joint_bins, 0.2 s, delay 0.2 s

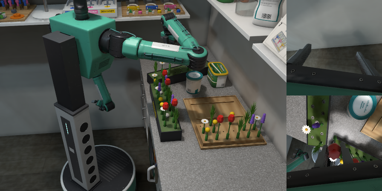R joints 76 69 -65 129 86 -100 69, 459 -321 1200, 13 -3 -99, -18 -98 1, 30. L joints 34 4 -137 47 -140 90 -50, 330 286 586, 24 86 -44, 59 -49 -64, 110. Torso joints 796. Base. Camera -894 -1175 1939, 65 52 -56, 62 -79 -2

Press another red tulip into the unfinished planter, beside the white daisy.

129 103 117 124 119 128 150 3 124 125 128 117 128 124 125 255 134 128 128 128
